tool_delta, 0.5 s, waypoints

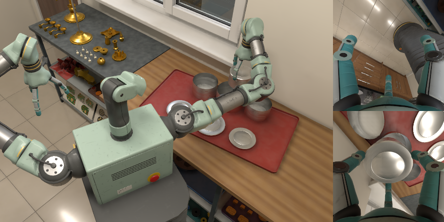R 366 891 1105, 0 100 0, -98 0 17, 109, tips 0 -64 147, 55 31 147, -53 30 147. L -480 802 827, 0 100 0, 90 0 45, 142, tips 0 82 147, 71 -41 147, -71 -41 147. Base. Camera 1919, 0 73 68, 100 0 0

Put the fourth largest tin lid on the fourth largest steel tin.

R542400521501500507486t500527499i464479495m535480495 L499500500500500500500 B500500500
